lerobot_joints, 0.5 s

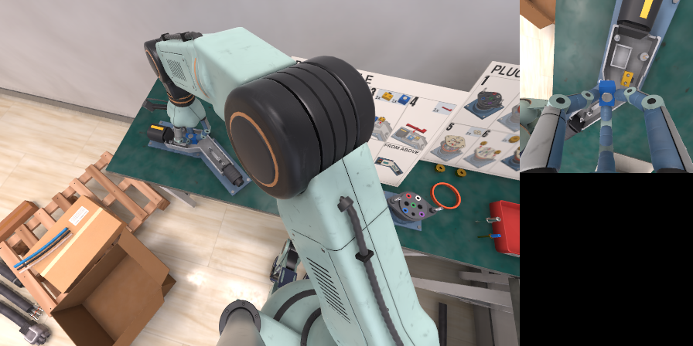R joints -62 44 70 -1 61 66, 235 563 97, -14 6 -99, 99 -6 -14, 21, tips 0 -19 146, 18 11 146, -13 7 146. Torso joints 189. Base. Camera 28 235 642, 32 16 -93, 45 -90 0
{"j1.pos": -62.4, "j2.pos": 43.8, "j3.pos": 70.3, "j4.pos": -0.9, "j5.pos": 61.3, "j6.pos": 66.2, "grip.pos": 15, "thumb_x.pos": 0.0, "thumb_y.pos": -19.2, "thumb_z.pos": 146.2, "index_x.pos": 17.7, "index_y.pos": 11.3, "index_z.pos": 146.3, "middle_x.pos": -13.2, "middle_y.pos": 7.5, "middle_z.pos": 145.6, "t1.pos": 188.8, "forward.pos": 0.0, "left.pos": 0.0, "turn_left.pos": 0.0}

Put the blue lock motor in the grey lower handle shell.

{"j1.pos": -64.0, "j2.pos": 53.7, "j3.pos": 54.6, "j4.pos": 1.2, "j5.pos": 66.5, "j6.pos": 80.9, "grip.pos": 4, "thumb_x.pos": 0.0, "thumb_y.pos": -10.9, "thumb_z.pos": 142.8, "index_x.pos": 7.7, "index_y.pos": 3.7, "index_z.pos": 140.8, "middle_x.pos": -5.5, "middle_y.pos": 2.7, "middle_z.pos": 141.6, "t1.pos": 188.8, "forward.pos": 0.0, "left.pos": 0.0, "turn_left.pos": 0.0}
